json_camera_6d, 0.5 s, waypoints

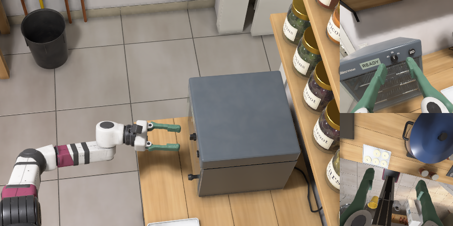R 124 387 1363, -2 50 86, 13 86 -50, 100. L 16 76 1729, 100 6 0, -5 86 -51, 48. Camera 1788, 2 -50 -86
{"right": {"position": [0.124, 0.387, 1.363], "rotation": [0.991, -0.100, 0.084, 0.129, 0.859, -0.496], "gripper": 0.100}, "left": {"position": [0.016, 0.076, 1.729], "rotation": [0.032, -0.510, -0.859, -0.055, 0.858, -0.511], "gripper": 0.048}}

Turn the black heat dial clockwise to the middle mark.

{"right": {"position": [0.124, 0.387, 1.363], "rotation": [0.991, -0.100, 0.083, 0.129, 0.858, -0.497], "gripper": 0.100}, "left": {"position": [-0.037, 0.078, 1.726], "rotation": [0.023, -0.512, -0.859, -0.198, 0.840, -0.506], "gripper": 0.100}}
